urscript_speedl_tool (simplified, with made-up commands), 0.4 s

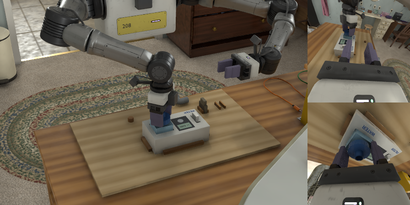R 20 773 1155, 0 100 0, 38 0 92, 61. L 232 689 1307, -92 -1 -39, -39 0 92, 36. Base. Camera 883, 0 53 85, 100 0 0

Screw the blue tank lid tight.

right: speedl(in_tool([0.000, 0.000, 0.000, 0.00, 0.00, -2.10]), a=5)
right: rq_move(91)
left: speedl(in_tool([0.000, 0.000, 0.000, 0.00, 0.00, 0.00]), a=5)
left: rq_move(159)
set_base([0.000, 0.000, 0.000])
